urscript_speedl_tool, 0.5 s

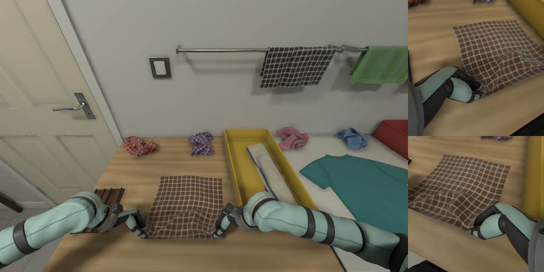R 35 537 179, -61 65 -45, 0 58 82, 0, tips 11 36 104, 17 42 105, 3 41 105. L -189 535 179, 62 65 -45, 0 -57 -82, 0, tips 13 -35 104, 20 -43 106, 4 -39 104. Base. Head 0 30. Camera 562, 0 62 79, 100 0 0

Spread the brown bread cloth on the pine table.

speedl(in_tool([0.001, -0.001, 0.000, 0.00, 0.00, 0.00]), a=5) # right
rq_move(180) # right
set_thumb([-0.001, -0.028, 0.003]) # right
set_index([-0.001, 0.018, -0.002]) # right
set_middle([0.002, 0.018, -0.002]) # right
speedl(in_tool([0.000, 0.001, -0.001, 0.00, 0.00, 0.00]), a=5) # left
rq_move(183) # left
set_thumb([-0.001, 0.029, 0.004]) # left
set_index([-0.001, -0.019, -0.002]) # left
set_middle([0.001, -0.019, -0.001]) # left
set_base([0.000, 0.000, 0.000])
set_head([0.00, 0.00])
